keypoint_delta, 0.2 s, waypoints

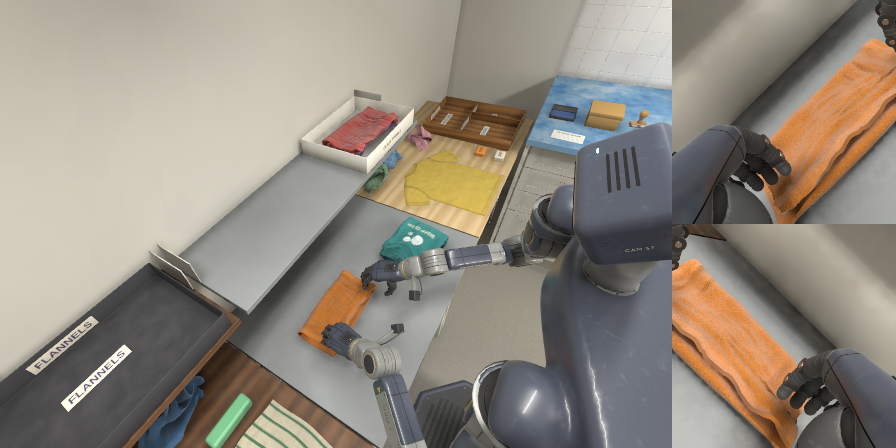R 57 925 605, -22 97 7, -93 -23 30, 55, tips 14 12 125, 21 82 125, 4 82 125, -13 83 122, -28 84 109. L -54 924 426, -16 97 17, 66 23 -72, 55, tips 15 -11 125, 21 -82 126, 4 -82 126, -12 -83 122, -28 -84 110. Base. Camera 978, -6 71 70, 100 8 0

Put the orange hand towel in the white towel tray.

R480509503500499500508504497t500500500i500500500m500499500r500499500l500500500 L491509516499500500504503494t500499500i500500500m500501500r500501500l500500500 B500500500
